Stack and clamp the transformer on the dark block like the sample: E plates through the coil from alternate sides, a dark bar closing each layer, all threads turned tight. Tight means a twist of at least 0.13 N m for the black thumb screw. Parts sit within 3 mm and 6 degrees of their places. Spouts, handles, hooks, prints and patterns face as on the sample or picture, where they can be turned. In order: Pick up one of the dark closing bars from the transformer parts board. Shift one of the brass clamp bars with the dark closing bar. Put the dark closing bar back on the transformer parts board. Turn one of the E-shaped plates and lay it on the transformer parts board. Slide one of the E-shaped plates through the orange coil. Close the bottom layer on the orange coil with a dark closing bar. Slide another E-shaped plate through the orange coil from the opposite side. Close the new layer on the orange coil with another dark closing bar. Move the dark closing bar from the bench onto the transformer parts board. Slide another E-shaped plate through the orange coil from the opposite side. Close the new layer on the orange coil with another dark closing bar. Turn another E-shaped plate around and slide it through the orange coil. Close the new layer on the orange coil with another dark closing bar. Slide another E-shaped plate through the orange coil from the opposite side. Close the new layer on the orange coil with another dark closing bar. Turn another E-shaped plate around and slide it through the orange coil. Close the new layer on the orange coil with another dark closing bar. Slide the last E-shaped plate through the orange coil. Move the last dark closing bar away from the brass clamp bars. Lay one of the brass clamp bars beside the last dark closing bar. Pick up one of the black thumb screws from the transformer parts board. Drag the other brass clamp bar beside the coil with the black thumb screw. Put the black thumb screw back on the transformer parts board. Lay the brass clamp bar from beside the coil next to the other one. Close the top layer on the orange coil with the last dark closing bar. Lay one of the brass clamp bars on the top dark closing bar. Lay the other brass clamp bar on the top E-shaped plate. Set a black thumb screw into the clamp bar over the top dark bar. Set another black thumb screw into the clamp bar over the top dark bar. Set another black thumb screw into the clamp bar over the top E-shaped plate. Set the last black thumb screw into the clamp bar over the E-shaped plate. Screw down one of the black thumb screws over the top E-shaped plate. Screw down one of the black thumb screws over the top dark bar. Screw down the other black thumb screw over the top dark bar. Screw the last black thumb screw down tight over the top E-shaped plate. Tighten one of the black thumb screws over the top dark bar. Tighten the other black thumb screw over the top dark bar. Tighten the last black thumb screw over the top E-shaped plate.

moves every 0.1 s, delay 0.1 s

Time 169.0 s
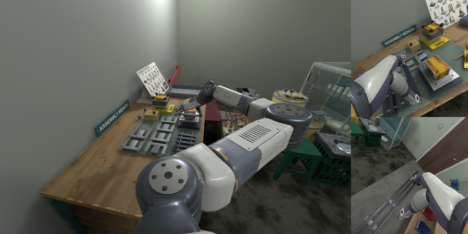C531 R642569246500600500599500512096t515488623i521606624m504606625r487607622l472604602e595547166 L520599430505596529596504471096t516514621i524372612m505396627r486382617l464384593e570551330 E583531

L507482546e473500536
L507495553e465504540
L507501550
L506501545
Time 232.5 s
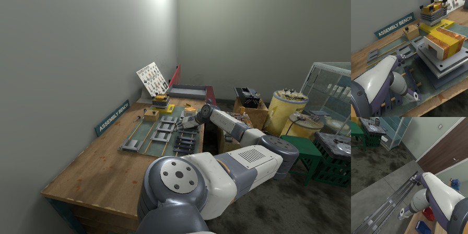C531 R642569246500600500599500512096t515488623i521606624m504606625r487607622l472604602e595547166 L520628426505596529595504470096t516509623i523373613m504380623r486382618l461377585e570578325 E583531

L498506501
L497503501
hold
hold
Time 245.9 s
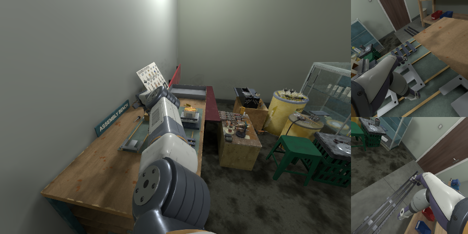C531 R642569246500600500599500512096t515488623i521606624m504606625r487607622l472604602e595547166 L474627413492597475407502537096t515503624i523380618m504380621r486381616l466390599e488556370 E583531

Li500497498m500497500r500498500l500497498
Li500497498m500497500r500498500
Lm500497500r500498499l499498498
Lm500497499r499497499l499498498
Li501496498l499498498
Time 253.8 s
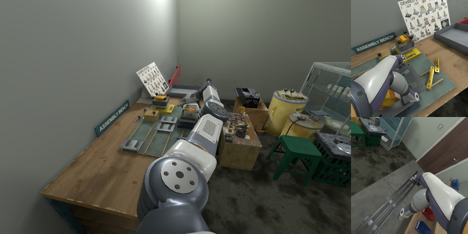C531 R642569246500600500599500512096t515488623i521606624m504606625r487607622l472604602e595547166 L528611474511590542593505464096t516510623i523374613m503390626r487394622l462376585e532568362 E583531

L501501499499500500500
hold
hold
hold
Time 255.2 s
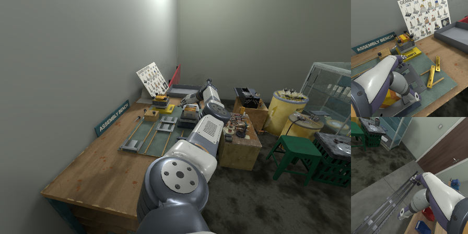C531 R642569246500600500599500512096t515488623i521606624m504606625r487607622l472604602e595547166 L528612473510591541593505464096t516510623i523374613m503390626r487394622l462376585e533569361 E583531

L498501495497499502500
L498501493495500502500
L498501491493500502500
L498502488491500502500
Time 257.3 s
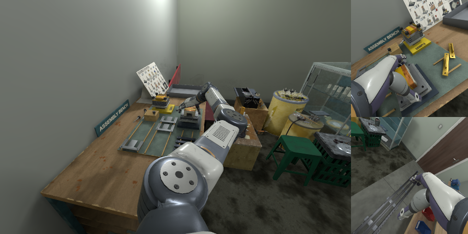C531 R642569246500600500599500512096t515488623i521606624m504606625r487607622l472604602e595547167 L525615459505597525593504464096t516510623i523373613m503382624r485385619l462376585e545571354 E583531

Lt500499500
Lr500501500
hold
hold
hold
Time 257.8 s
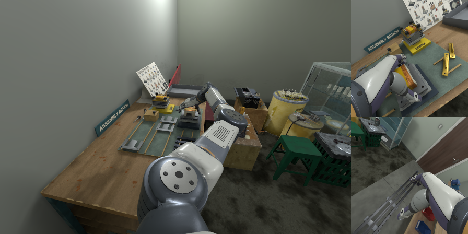C531 R642569246500600500599500512096t515488623i521606624m504606625r487607622l472604602e595547166 L525615459505597525593504464096t516510622i523373613m503382624r486385618l462376585e545571354 E583531

hold
L500501500
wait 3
L501496500
L502491499
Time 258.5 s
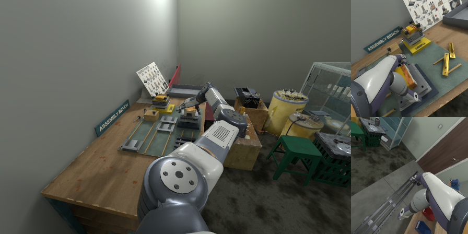C531 R642569246500600500599500512096t515488623i521606624m504606625r487607622l472604602e595547166 L525615459505597525593504464096t516510622i523373613m503382624r486385618l462376585e545571354 E583531

L501489493
L498491485i500501501r500499500
L496494477500499500500m501500499
L495497470499498500500e527502476
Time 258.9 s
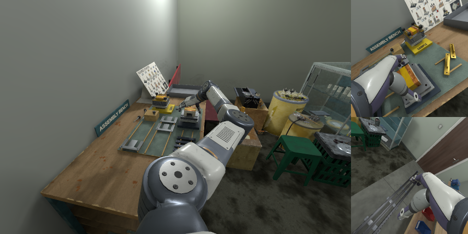C531 R642569246500600500599500512096t515488623i521606624m504606625r487607622l472604602e595547166 L525611455506597525593504464096t516510623i523373613m503382624r486384618l462376585e549570351 E583531

L494499464e529501473
L493500459499499501500i500499499e530500469
L492500454499498501500
L491502451498498501500i501500500
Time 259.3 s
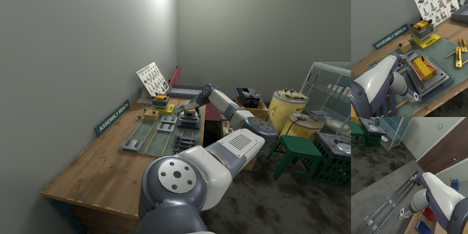C531 R642569246500600500599500512096t515488623i521606624m504606625r487607622l472604602e595547166 L522611439505597524594504466096t516510623i523373613m504382623r486384618l462376585e561570340 E583531

L491509455498498501500
L492518458498498501500i500501500
L494524465498498500500
L495524472e508509480
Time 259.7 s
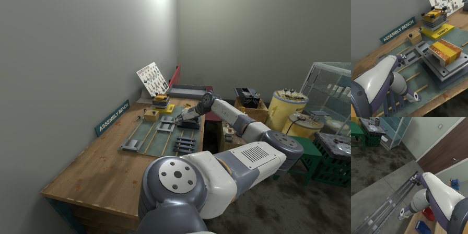C531 R642569246500600500599500512096t515488623i521606624m504606625r487607622l472604602e595547167 L519615421504597522595504468096t516510623i524374613m504382623r486384618l462376585e571573326 E583531

L495522479499499501500i500502501e505508485
L496518484499499501500i500502502
L498514490i500502502
L499511495
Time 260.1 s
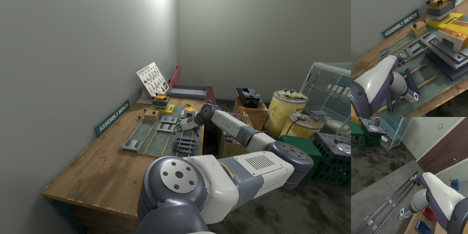C531 R642569246500600500599500512096t515488623i521606624m504606625r487607622l472604602e595547167 L517624412503598521595504470096t516510623i524375614m504382623r486384618l462376585e573577319 E583531

L501506499i500498499
L501503500
hold
Li500499499
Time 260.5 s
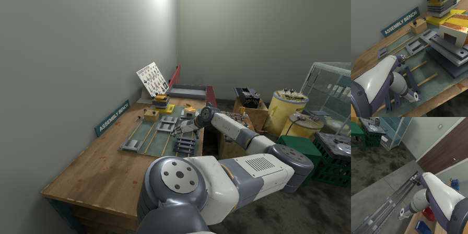C531 R642569246500600500599500512096t515488623i521606624m504606625r487607622l472604602e595547166 L517627412503598521595504470096t516509623i524374613m504382623r486384618l462376585e573579317 E583531

Li500499499
Li500498498
L500501500
L500504500
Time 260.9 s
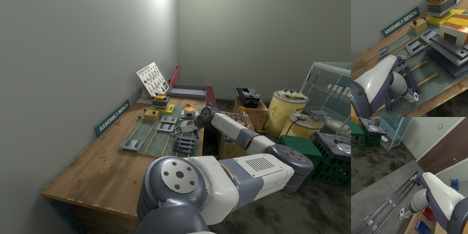C531 R642569246500600500599500512096t515488623i521606624m504606625r487607622l472604602e595547166 L517627412503598521595504470096t516510623i523375615m504382623r486384618l462376585e573579317 E583531

L500508500
L500509500500499500500
L499509500
L498506500
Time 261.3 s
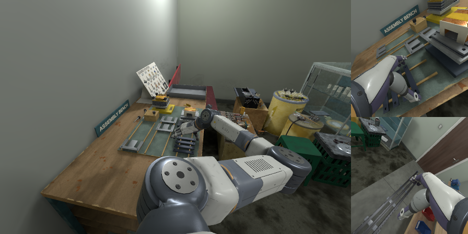C531 R642569246500600500599500512096t515488623i521606624m504606625r487607622l472604602e595547166 L517630412503598521595504470096t516509623i523375614m504382623r486384618l462376585e573581317 E583531

L497503500
hold
hold
hold
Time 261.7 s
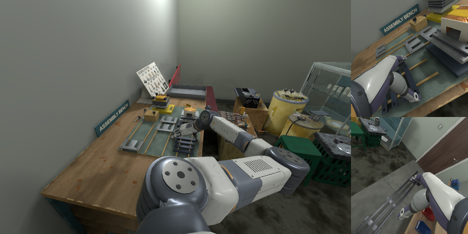C531 R642569246500600500599500512096t515488623i521606624m504606625r487607622l472604602e595547166 L516631412503598521595504470096t516510623i523375614m504382623r486384618l462376585e572582318 E583531

Lm500509502
hold
Lm500509502
Lm500509502
Lm499509502
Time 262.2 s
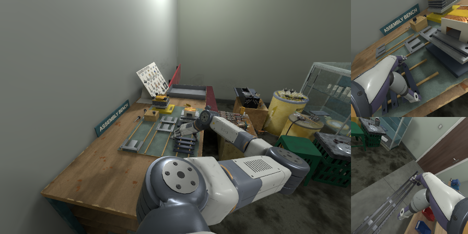C531 R642569246500600500599500512096t515488623i521606624m504606625r487607622l472604602e595547166 L516631412503598521595504470096t516510622i523375614m504390625r486384618l462376585e572582318 E583531

Lm499509502
Lm499509502
Lm500509501
hold
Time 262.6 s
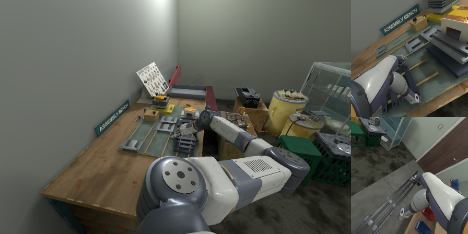C531 R642569246500600500599500512096t515488623i521606624m504606625r487607622l472604602e595547166 L516631412502598521595504470096t516513622i523375614m503394626r486384618l462376585e572582318 E583531

Lt500496502m501507501
hold
hold
L500495502
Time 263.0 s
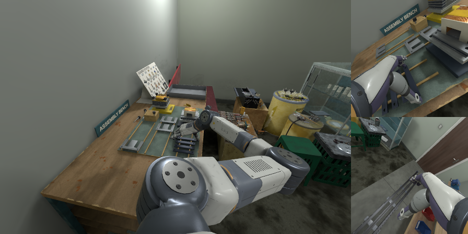C531 R642569246500600500599500512096t515488623i521606624m504606625r487607622l472604602e595547166 L516631412502598521595504470096t516514622i523375614m503395626r486384618l462376585e572582318 E583531

L500489504
L501484512
L503482520
L504481529
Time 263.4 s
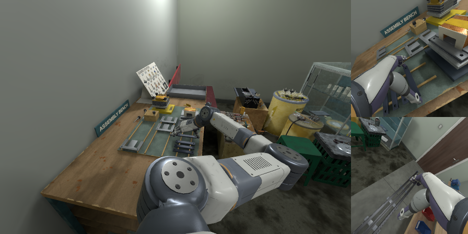C531 R642569246500600500599500512096t515488623i521606624m504606625r487607622l472604602e595547166 L517626415503598521595504470096t516515622i523375614m503396627r486384618l462376585e572580319 E583531

L505480535
L505478539e485486531
L505478539e483485532
L505480535e482487530
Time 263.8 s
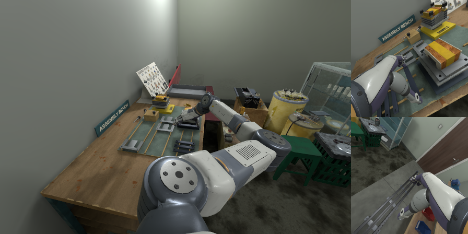C531 R642569246500600500599500512096t515488623i521606624m504606625r487607622l472604602e595547166 L519618430502598521595504471096t516515622i523375614m503396627r486384618l462376585e567576330 E583531

L505482532501499500500e482489526
L504486527
L503491521
L502498514
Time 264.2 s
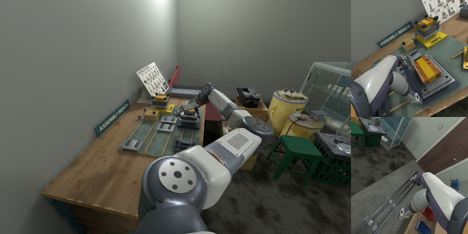C531 R642569246500600500599500512096t515488623i521606624m504606625r487607622l472604602e595547166 L521611442502598521596504472096t516515622i523375614m503396627r486384618l462376585e560571342 E583531

L501504507
L501505503
L501503501
hold
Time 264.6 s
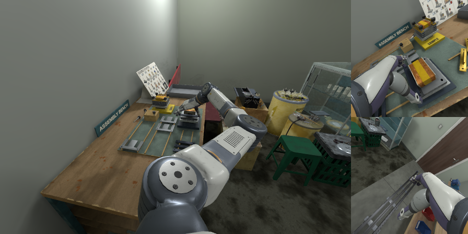C531 R642569246500600500599500512096t515488623i521606624m504606625r487607622l472604602e595547166 L521612445502598521596504471096t516515622i523375614m503396627r486384618l462376585e556571345 E583531

hold
hold
L501503501501501501500
L502507502502501502500
L502508502501500502500
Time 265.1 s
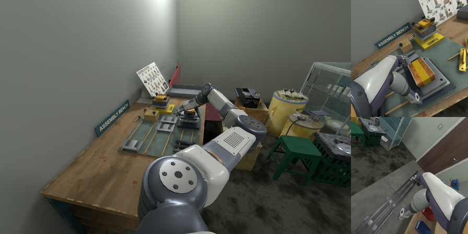C531 R642569246500600500599500512096t515488623i521606624m504606625r487607622l472604602e595547166 L521613446501597522595505471096t516515622i523375614m503396627r486384618l462376585e557572345 E583531

L501506502
hold
L500500501
L500500501
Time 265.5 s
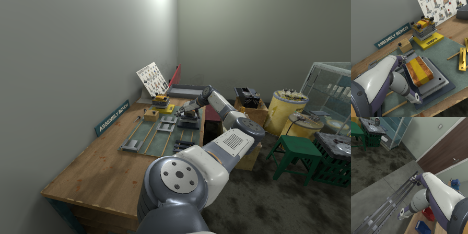C531 R642569246500600500599500512096t515488623i521606624m504606625r487607622l472604602e595547166 L522615446500597523595507471096t516515622i523375614m503396627r486384618l462376585e556574345 E583531

hold
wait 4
L501500500500501500500
hold
hold
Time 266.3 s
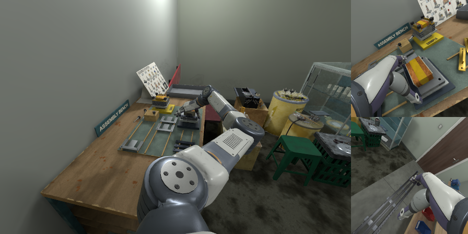C531 R642569246500600500599500512096t515488623i521606624m504606625r487607622l472604602e595547166 L522615447500597523595507471096t516515622i523375614m503396627r486384618l462376585e556574345 E583531

L500500500
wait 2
Lt500499500m500491498r501504501
Lt499500500
Lt500501500m500491498r501503501
Lt500501500m500493499
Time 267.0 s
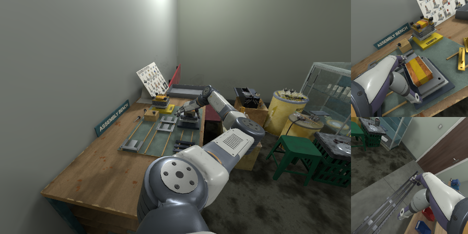C531 R642569246500600500599500512096t515488623i521606624m504606625r487607622l472604602e595547166 L522615447500597523595507470096t516514622i523375614m503388625r487387619l462376585e556574345 E583531

Lm500497500
hold
Lm501501500
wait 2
L501496500t499503498i498511506m500503497r501500499l509510511
L501491499
